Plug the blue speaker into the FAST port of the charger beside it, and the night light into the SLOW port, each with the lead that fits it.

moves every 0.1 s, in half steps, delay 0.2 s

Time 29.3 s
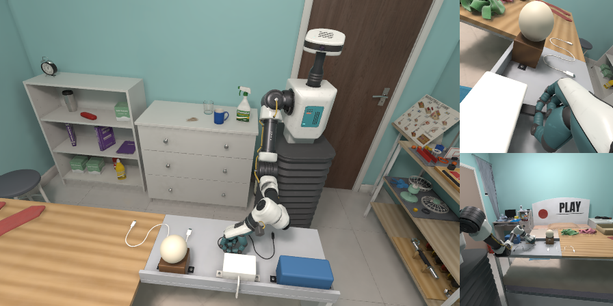C533 R512703390494595470402500520000t515541604i519554607m506544563r491541557l478541551e552671478

Rt503500501i500497499m500500501r500501500l500500501
Rt503499501m500500503r500500502l501499502
R501492482498500499500i500498500m500499504r500499503l501499503
R502492480498504499500t503499501m500499504r500499504l501499503
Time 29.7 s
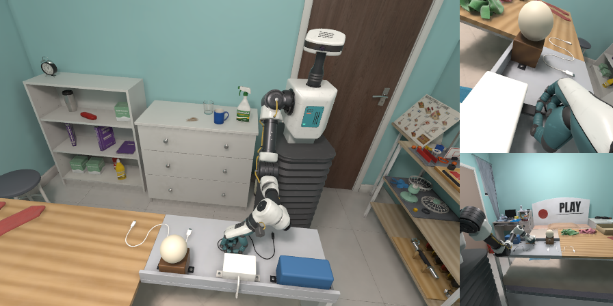C533 R512703390494595470402500521000t515539605i519555608m506545563r490542556l478542551e552671477

R503490476500508500500m500499504r500499503l500499503
Rt503499501m500500504r500499503
Rl500499502
Rm500500502r500500502
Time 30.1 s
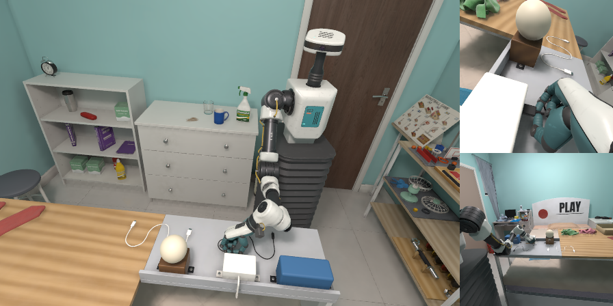C533 R512703390493595471403500526000t514539605i519555608m506543568r490541561l478540555e553670476

Ri500498499m500500502l501500502
hold
R500492484497494501500t503498501i500499499r500500501
R500494496497486501500t503494501i499504500m500500502r500500502l500500501
R500496500500482500500t503490502i499508500m500500502
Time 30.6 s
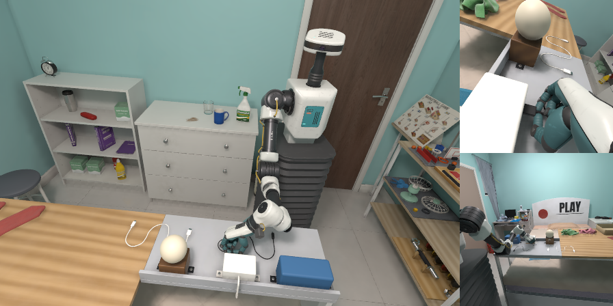C533 R512703390493595471403500526000t514539605i519556608m507543571r490541563l479540558e553670475

R500496500500482500500t502490503i499509500m500500502r500500502l500500501
R498496499500484500500t501494501i499509500
R501496503500488500500i499506500l500499501
R503486507502492501500t500499499i500502500
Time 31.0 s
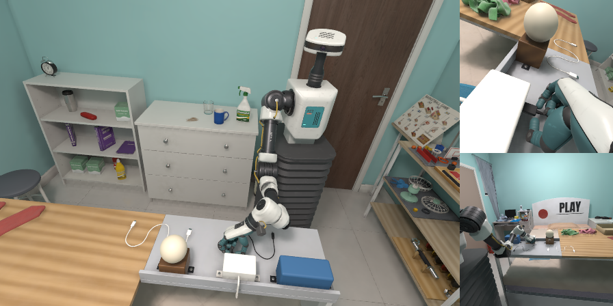C533 R513703389496595469401501514009t517529607i518564608m507543574r490541565l479540559e552673479

R504472512i500499500
R503460523497498501500
R502456539493498500500
R503456558488498500500
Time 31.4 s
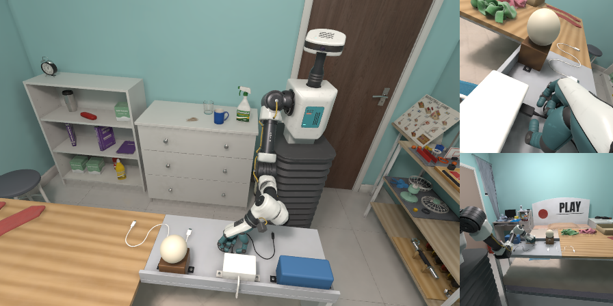C533 R513701390497595469400500509012t517528607i517567608m507543574r490541566l478539560e551674481

R505456570483498501500
R505460570483498501500
R505470554487500502500
R504480533
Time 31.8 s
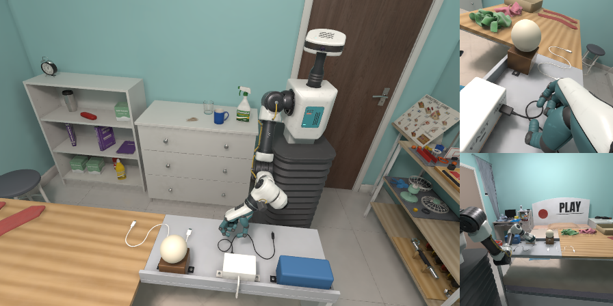C533 R513691402497592460400501508012t517528607i517566608m507543574r490541566l478539560e549679491

R503490514497500501500
hold
hold
hold
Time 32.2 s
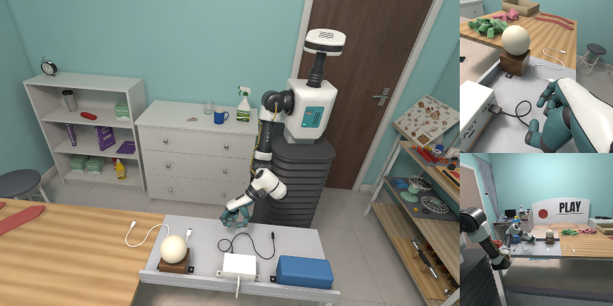C533 R513688408497590456400500507012t517528607i517566608m507543574r490541566l478539560e548682499

hold
B500493500
B501481500
B502469501
R490502501501500498500 B502460501
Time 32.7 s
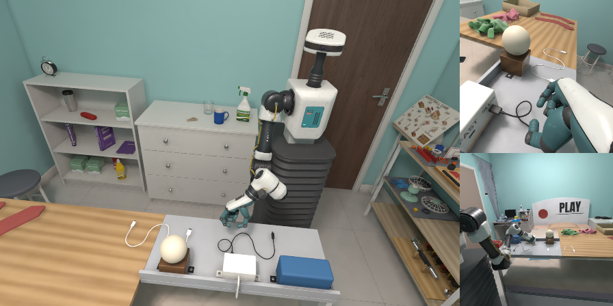C533 R513688408497590456400500507012t517528607i517566608m507543574r490541566l478539560e547682499

B502454500
B502453500
B502458501
B502466501
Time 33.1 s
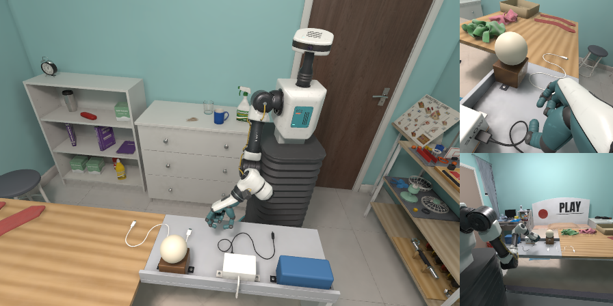C533 R497688406497590456400500507012t517528607i517566608m507543574r490541566l478539560e531682497

B501478500
hold
hold
hold
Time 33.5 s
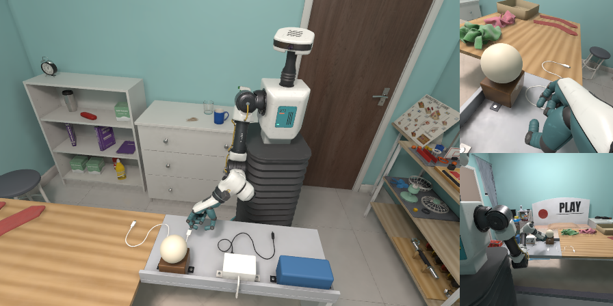C533 R482688404498590456400501507012t517528607i517566608m507543574r490541566l478539560e518682495

hold
hold
hold
hold
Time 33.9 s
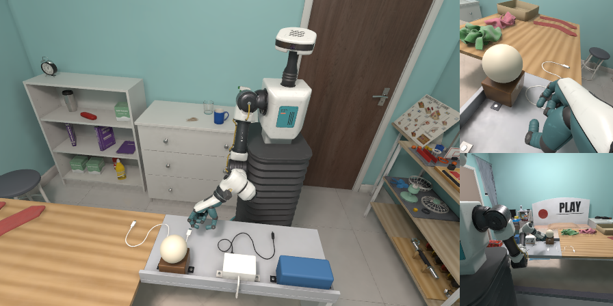C533 R483688404497590456400500507012t517528607i517566608m507543574r490541566l478539560e517682495

hold
hold
R497502505501474503500t500498500i500502500
R488508509500448504500
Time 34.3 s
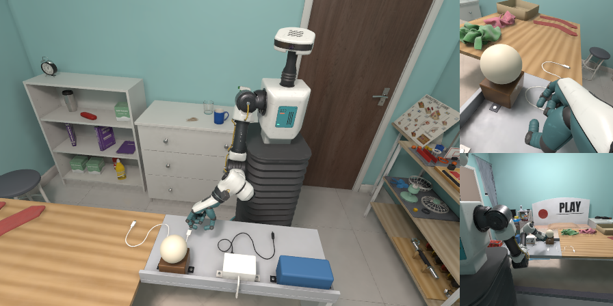C533 R482688404497590456400501507012t517528607i517566608m507543574r490541566l478539560e517682495

R483510513500434504500
R484508511500432504500
R488510509501434505500
R490510508501434505500
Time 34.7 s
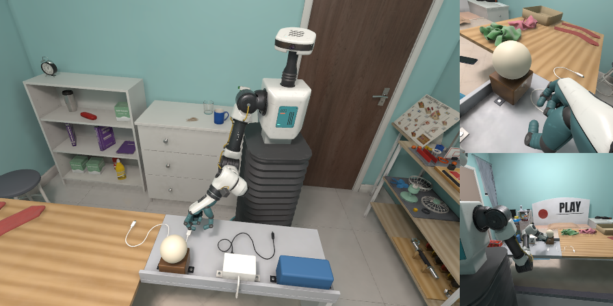C533 R480690405508590457402498478015t517526607i517568608m507543574r490541566l478539560e505682505

R491508507500434504500
R489510507501432503500
R489510507501432503500
R487510506500432504500
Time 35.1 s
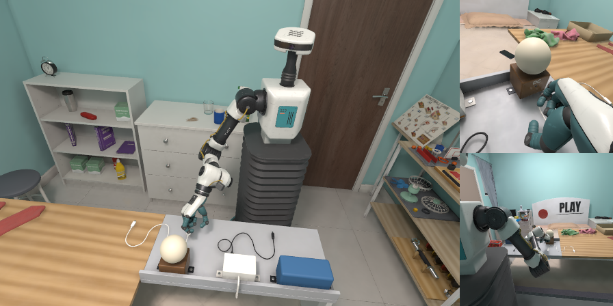C533 R478693407523591466423495436015t517526607i517568608m507543574r490541566l478539560e480673518

R490510505500434504500
R488510504501436505500
R488508504501438505500
R489508503500440504500
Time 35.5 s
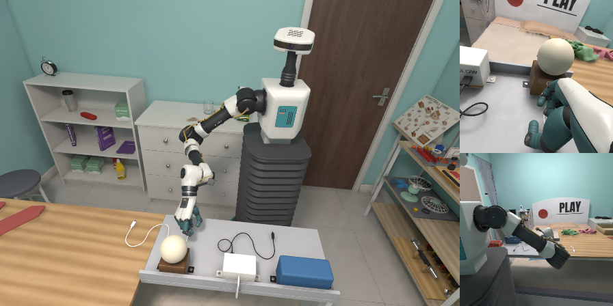C533 R476696409534592480462494408015t517526607i517568608m507543574r490541566l478539560e458653522

R491508504501442503500
R491508504501440503500
R492508505501438505500
R497508505500436504500
